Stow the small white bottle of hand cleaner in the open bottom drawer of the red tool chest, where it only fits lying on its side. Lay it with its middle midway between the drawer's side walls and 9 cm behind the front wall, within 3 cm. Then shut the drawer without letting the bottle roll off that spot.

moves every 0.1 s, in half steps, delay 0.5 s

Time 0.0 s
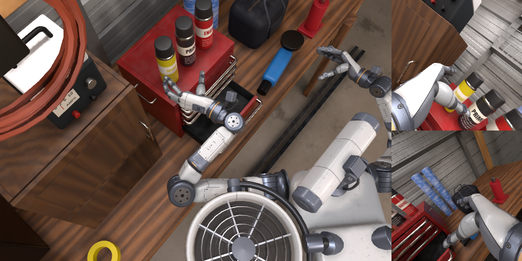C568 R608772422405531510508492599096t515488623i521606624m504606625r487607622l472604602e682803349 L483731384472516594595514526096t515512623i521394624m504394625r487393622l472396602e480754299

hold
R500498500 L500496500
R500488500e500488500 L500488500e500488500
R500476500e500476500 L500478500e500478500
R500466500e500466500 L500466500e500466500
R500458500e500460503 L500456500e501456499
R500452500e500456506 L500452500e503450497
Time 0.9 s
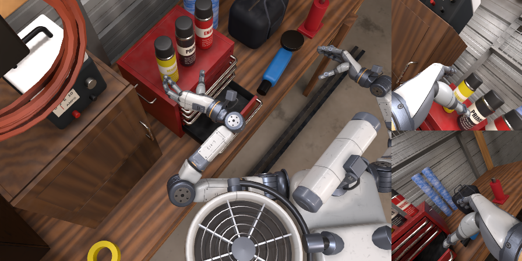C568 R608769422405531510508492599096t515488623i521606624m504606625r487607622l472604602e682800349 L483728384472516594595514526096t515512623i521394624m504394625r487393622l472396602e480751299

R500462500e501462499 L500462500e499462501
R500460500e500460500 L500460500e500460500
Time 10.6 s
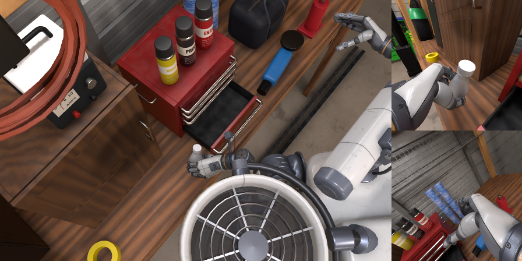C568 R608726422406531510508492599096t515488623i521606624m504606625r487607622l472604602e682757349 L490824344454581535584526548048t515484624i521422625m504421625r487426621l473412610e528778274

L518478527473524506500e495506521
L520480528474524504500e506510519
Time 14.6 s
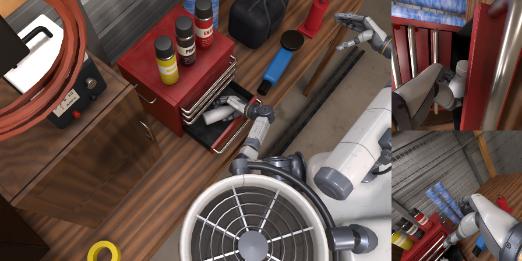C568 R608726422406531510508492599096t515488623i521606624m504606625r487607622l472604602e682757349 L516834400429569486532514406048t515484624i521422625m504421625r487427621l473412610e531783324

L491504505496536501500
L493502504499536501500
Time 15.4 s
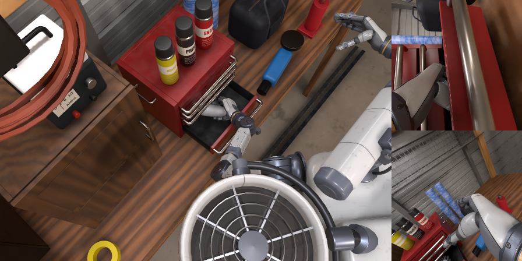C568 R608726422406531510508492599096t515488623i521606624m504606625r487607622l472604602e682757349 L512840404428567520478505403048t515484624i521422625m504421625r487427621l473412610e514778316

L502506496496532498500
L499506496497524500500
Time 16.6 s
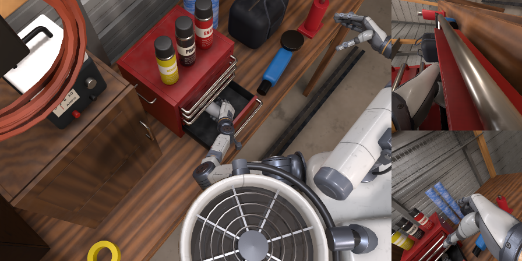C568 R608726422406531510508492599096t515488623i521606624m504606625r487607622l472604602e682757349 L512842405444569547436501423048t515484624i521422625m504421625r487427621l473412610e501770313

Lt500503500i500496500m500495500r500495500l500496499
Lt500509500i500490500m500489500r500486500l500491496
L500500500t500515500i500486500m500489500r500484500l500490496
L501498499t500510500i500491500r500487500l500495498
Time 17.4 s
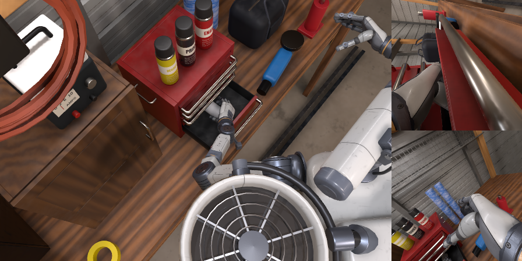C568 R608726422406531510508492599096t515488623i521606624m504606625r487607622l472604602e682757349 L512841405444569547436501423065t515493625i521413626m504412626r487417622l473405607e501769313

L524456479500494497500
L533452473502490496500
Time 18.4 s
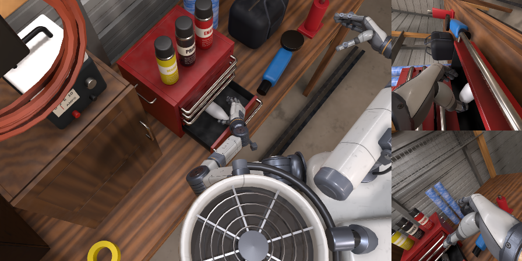C568 R608726422406531510508492599096t515488623i521606624m504606625r487607622l472604602e682757349 L524825394442572539449506414076t515499625i521408625m504408626r487408622l472406607e497766307

L565532447502472490500
L551546457502476490500
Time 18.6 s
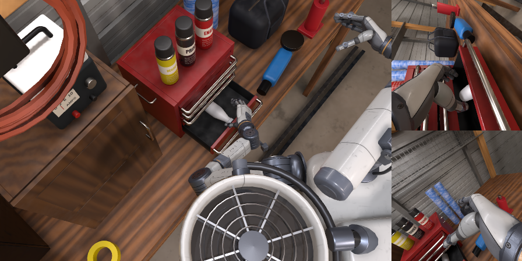C568 R608726422406531510508492599096t515488623i521606624m504606625r487607622l472604602e682757349 L530822389442574533459509409076t515499625i521408625m504408626r487408622l472406607e501770306

L539556468502480493500
L521554484500488497500e531512499
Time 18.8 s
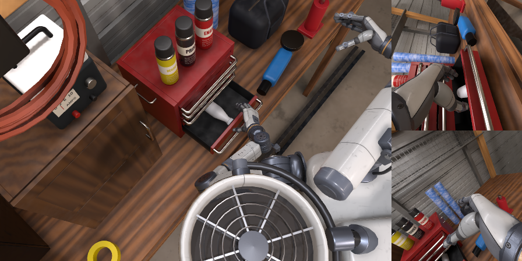C568 R608726422406531510508492599096t515488623i521606624m504606625r487607622l472604602e682757349 L537822383442577526471511405076t515499625i521408625m504408626r487408622l472406607e508776303

L506548495500496497500
L499534501
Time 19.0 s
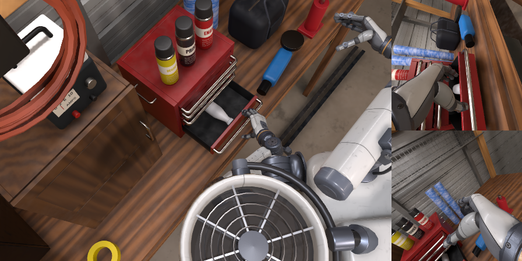C568 R608726422406531510508492599096t515488623i521606624m504606625r487607622l472604602e682757349 L545825376443579521482513403076t515499625i521408625m504408626r487408622l472406607e516780300

L499520501499500499500
L499508501
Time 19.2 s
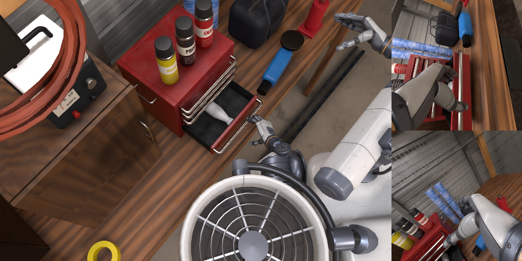C568 R608726422406531510508492599096t515488623i521606624m504606625r487607622l472604602e682757349 L550830372444581517491514401076t515499625i521408625m504408626r487408622l472406607e523783298

hold
hold
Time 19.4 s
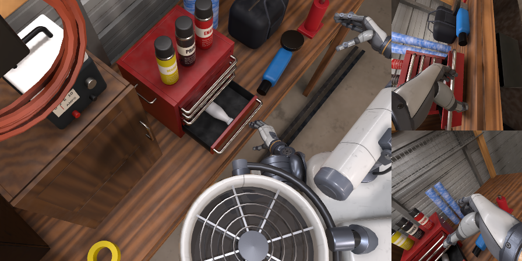C568 R608726422406531510508492599096t515488623i521606624m504606625r487607622l472604602e682757349 L552836370444581515495515401076t515499625i521408625m504408626r487408622l472406607e524784299

L496500504
L493500507
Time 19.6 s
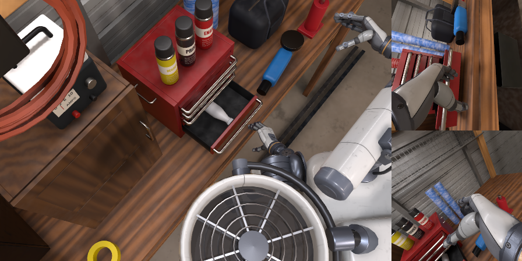C568 R608726422406531510508492599096t515488623i521606624m504606625r487607622l472604602e682757349 L552839371444582515495515401076t515499625i521408625m504408626r487408622l472406607e525784299

L488500511
L484500515
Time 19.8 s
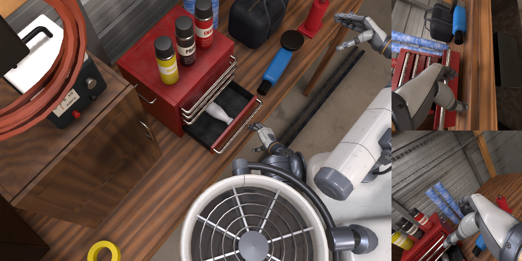C568 R608726422406531510508492599096t515488623i521606624m504606625r487607622l472604602e682757349 L552840371444582515495514401076t515499625i521408625m504408626r487408622l472406607e525784299

L479500519
L473500521
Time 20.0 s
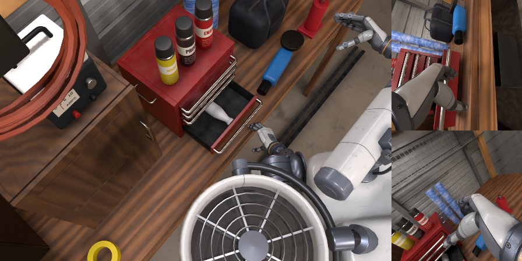C568 R608726422406531510508492599096t515488623i521606624m504606625r487607622l472604602e682757349 L551840371445582515495514401076t515499625i521408625m504408626r487408622l472406607e525784299

L469500525r500498500
L464500529
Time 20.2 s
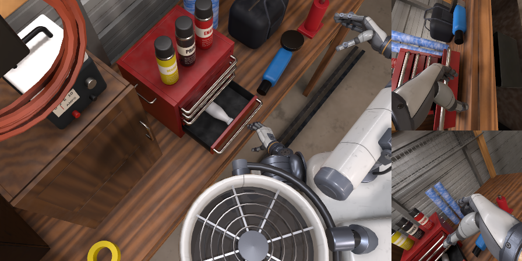C568 R608726422406531510508492599096t515488623i521606624m504606625r487607622l472604602e682757349 L550840372445582515495514401076t515499625i521408625m504408626r487408622l472406607e524784299

L464500532
L460500533
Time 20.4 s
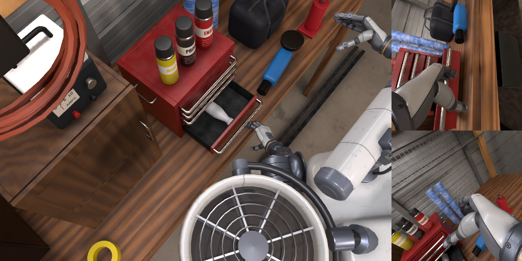C568 R608726422406531510508492599096t515488623i521606624m504606625r487607622l472604602e682757349 L549840373445582515495514401076t515499625i521408625m504408626r488408622l472406607e523783300

L460500533r499498500
L458500535r499497500
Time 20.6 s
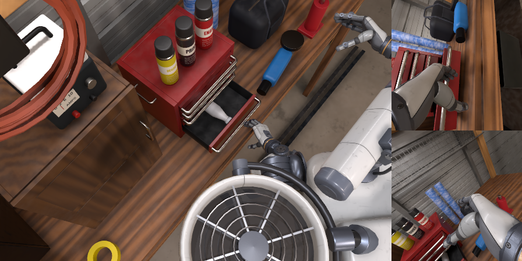C568 R608726422406531510508492599096t515488623i521606624m504606625r487607622l472604602e682757349 L546840376444582515495514401076t515499625i521408625m504408626r488408622l472406607e521783302

L461500535
L463500533
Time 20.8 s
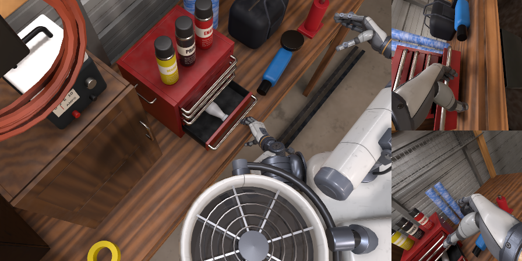C568 R608726422406531510508492599096t515488623i521606624m504606625r487607622l472604602e682757349 L542840379444582515495514401076t515499625i521408625m504408626r488408622l472406607e519782303

L466500528
L469500525
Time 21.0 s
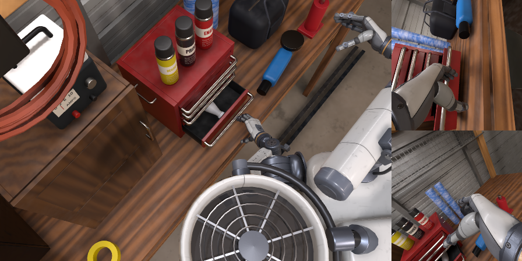C568 R608726422406531510508492599096t515488623i521606624m504606625r487607622l472604602e682757349 L537840383444582515495514401076t515499625i521408625m504408626r488408622l472406607e517781305

L473500524e488492516
L476500521e489492515
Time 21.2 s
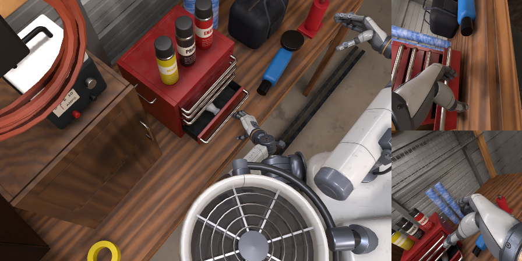C568 R608726422406531510508492599096t515488623i521606624m504606625r487607622l472604602e682757349 L533840386444582514495514401076t515499625i521408625m504408626r488408622l472406607e516780307

L482500516e494494511
L485500513e495496507
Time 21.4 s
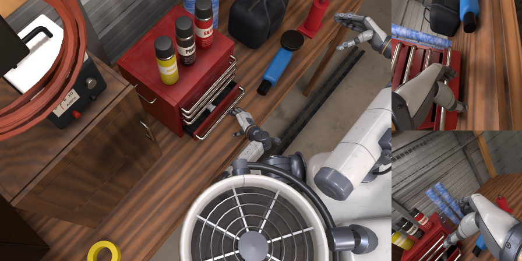C568 R608726422406531510508492599096t515488623i521606624m504606625r487607622l472604602e682757349 L529840390444582514495514401076t515499625i521408625m504408626r487407622l472406607e514779308

L488500511e497498505
L490500509r500498499e497498505
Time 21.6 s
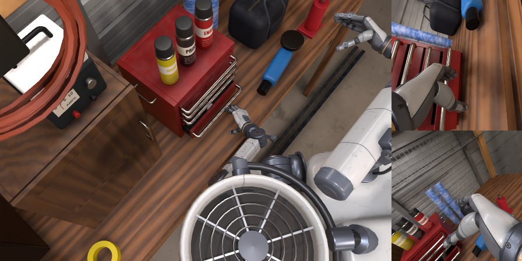C568 R608726422406531510508492599096t515488623i521606624m504606625r487607622l472604602e682757349 L526840392444582514495514401076t515499625i521408625m504408626r487407622l472406607e513778310

L490500509
L490500509
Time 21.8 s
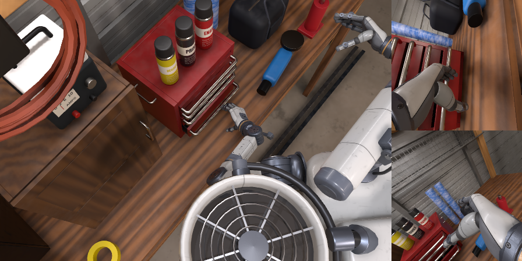C568 R608726422406531510508492599096t515488623i521606624m504606625r487607622l472604602e682757349 L523840395444582514495514401076t515499625i521408625m504408626r487407622l472406607e512778311

L493500507
Lr500500501
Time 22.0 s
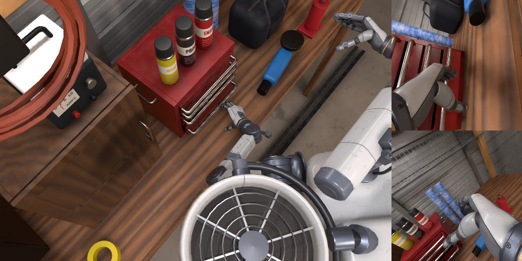C568 R608726422406531510508492599096t515488623i521606624m504606625r487607622l472604602e682757349 L522840396444582515495514401076t515499625i521408625m504408626r487407622l472406607e512778312

L506498495r500501501
L516494485
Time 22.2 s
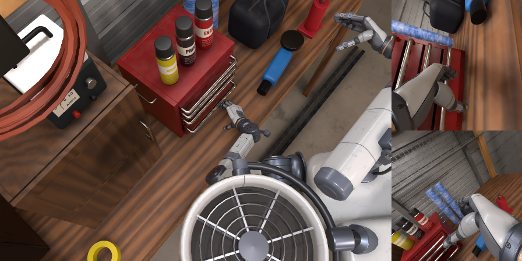C568 R608726422406531510508492599096t515488623i521606624m504606625r487607622l472604602e682757349 L521840397444582515495514401076t515499625i521408625m504408626r488407621l472406607e512777312

L530490473r500501500
L542486463
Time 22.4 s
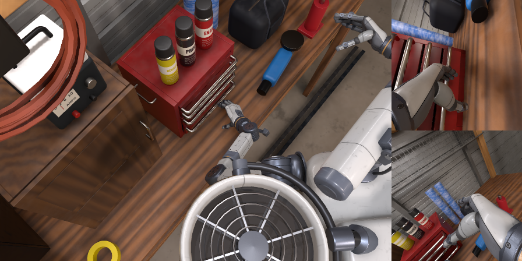C568 R608726422406531510508492599096t515488623i521606624m504606625r487607622l472604602e682757349 L520840398444582515495514401076t515499625i521408625m504408626r487406621l472406607e512777313

L548484460
L546484461
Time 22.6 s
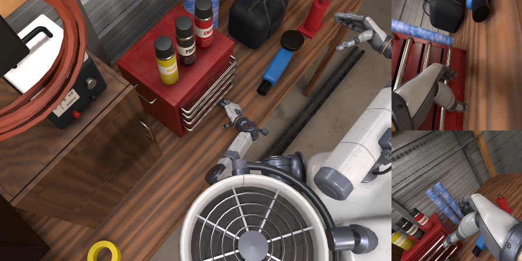C568 R608726422406531510508492599096t515488623i521606624m504606625r487607622l472604602e682757349 L519840398444582515495514401076t515499625i521408625m504408626r487406621l472406607e512777313

L534488472
L521494481
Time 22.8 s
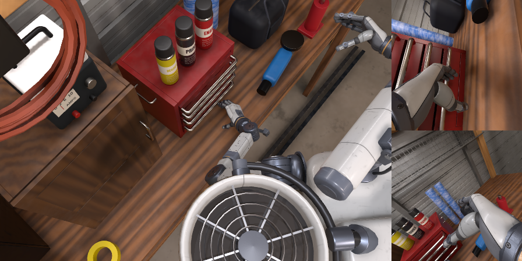C568 R608726422406531510508492599096t515488623i521606624m504606625r487607622l472604602e682757349 L522839396444582515495514401076t515499625i521408625m504408626r487406622l472406607e512778311

L510498491
hold
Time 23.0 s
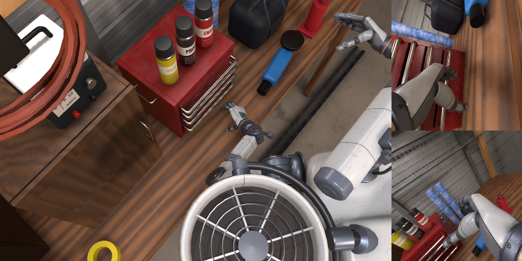C568 R608726422406531510508492599096t515488623i521606624m504606625r487607622l472604602e682757349 L527837392445582515495514401076t515499625i521408625m504408626r487407622l472406607e513778308

hold
hold
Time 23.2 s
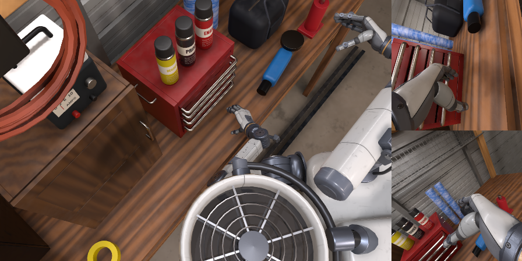C568 R608726422406531510508492599096t515488623i521606624m504606625r487607622l472604602e682757349 L532836388445582515495514401076t515499625i521408625m504408626r488407622l472406607e514779306

hold
hold
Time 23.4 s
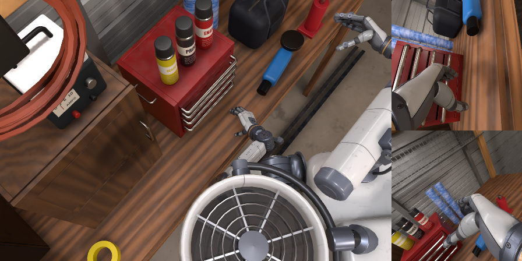C568 R608726422406531510508492599096t515488623i521606624m504606625r487607622l472604602e682757349 L533835386445582515495514401076t515499625i521408625m504408626r488407622l472406607e514779306

hold
hold
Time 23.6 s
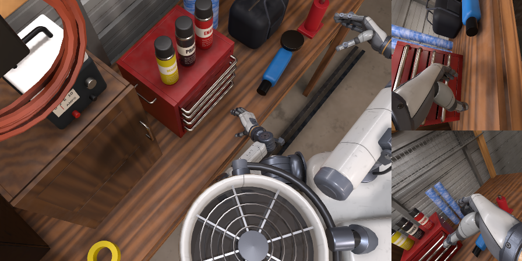C568 R608726422406531510508492599096t515488623i521606624m504606625r487607622l472604602e682757349 L533835386444582515495514401076t515499625i521408625m504408626r488407622l472406607e515779306

hold
hold
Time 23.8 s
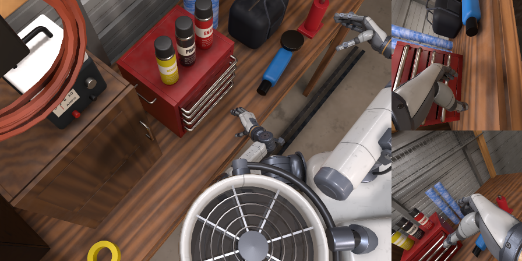C568 R608726422406531510508492599096t515488623i521606624m504606625r487607622l472604602e682757349 L533835386444582515495514401076t515499625i521408625m504408626r488407622l472406607e515779306

hold
hold
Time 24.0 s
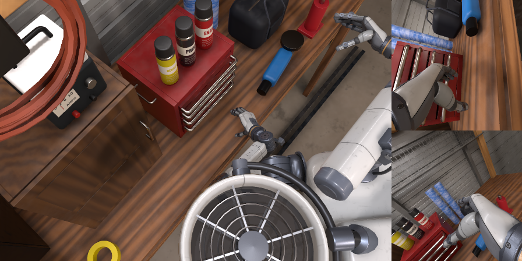C568 R608726422406531510508492599096t515488623i521606624m504606625r487607622l472604602e682757349 L533835386444582515495514401076t515499625i521408625m504408626r487407622l472406607e515779306

hold
hold
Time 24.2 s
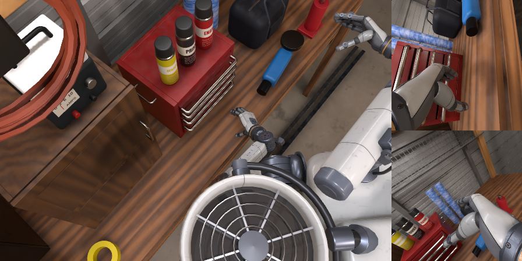C568 R608726422406531510508492599096t515488623i521606624m504606625r487607622l472604602e682757349 L533835386444582515495514401076t515499625i521408625m504408626r488407622l472406607e515779306

done
